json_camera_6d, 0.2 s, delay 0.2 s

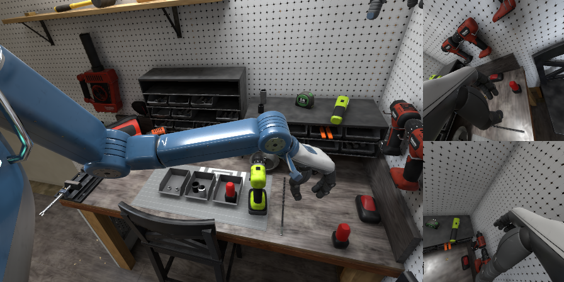R 421 -309 514, 11 81 58, 87 -36 33, 136, tips 21 -16 175, 30 148 177, 6 149 178, -18 150 173, -40 147 146. L 299 160 700, 10 80 60, -97 21 -12, 43, tips 21 -34 176, 34 -99 177, 9 -99 178, -14 -57 94, -31 -55 84. Camera 791, -11 -81 -58
{"right": {"position": [0.421, -0.309, 0.514], "rotation": [-0.472, -0.472, 0.745, 0.875, -0.357, 0.328], "gripper": 0.136, "thumb": [0.021, -0.016, 0.175], "index": [0.030, 0.148, 0.177], "middle": [0.006, 0.149, 0.178], "ring": [-0.018, 0.150, 0.173], "little": [-0.040, 0.147, 0.146]}, "left": {"position": [0.299, 0.160, 0.700], "rotation": [0.219, 0.567, -0.794, -0.971, 0.209, -0.119], "gripper": 0.043, "thumb": [0.021, -0.034, 0.176], "index": [0.034, -0.099, 0.177], "middle": [0.009, -0.099, 0.178], "ring": [-0.014, -0.057, 0.094], "little": [-0.031, -0.055, 0.084]}}

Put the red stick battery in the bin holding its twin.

{"right": {"position": [0.421, -0.309, 0.514], "rotation": [-0.471, -0.471, 0.745, 0.875, -0.356, 0.328], "gripper": 0.136, "thumb": [0.021, -0.015, 0.175], "index": [0.030, 0.148, 0.177], "middle": [0.006, 0.149, 0.178], "ring": [-0.018, 0.150, 0.173], "little": [-0.040, 0.147, 0.146]}, "left": {"position": [0.394, 0.205, 0.695], "rotation": [0.091, 0.574, -0.813, -0.989, 0.150, -0.005], "gripper": 0.043, "thumb": [0.021, -0.034, 0.176], "index": [0.034, -0.099, 0.177], "middle": [0.009, -0.099, 0.178], "ring": [-0.014, -0.057, 0.094], "little": [-0.030, -0.055, 0.084]}}
